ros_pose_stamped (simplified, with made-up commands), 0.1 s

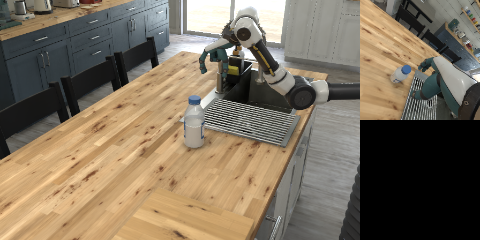R 597 -431 1231, 0 0 -100, 63 -77 0, 67, tips 15 6 124, 24 87 125, 6 87 126, -10 40 66, -21 39 59. Camera 1082 724 1710, -26 -84 -48, -96 30 -1
pose: {position: {x: 0.5974, y: -0.4313, z: 1.2309}, orientation: {x: -0.942, y: -0.337, z: 0.001, w: 0.001}}
gripper: {position: 0.0666}
thumb: {thumb_x: 0.0152, thumb_y: 0.0058, thumb_z: 0.1244}
index: {index_x: 0.0237, index_y: 0.0872, index_z: 0.1255}
middle: {middle_x: 0.0062, middle_y: 0.0874, middle_z: 0.1257}
ring: {ring_x: -0.0100, ring_y: 0.0403, ring_z: 0.0658}
little: {little_x: -0.0210, little_y: 0.0390, little_z: 0.0593}

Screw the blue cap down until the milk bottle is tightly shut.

finished: true
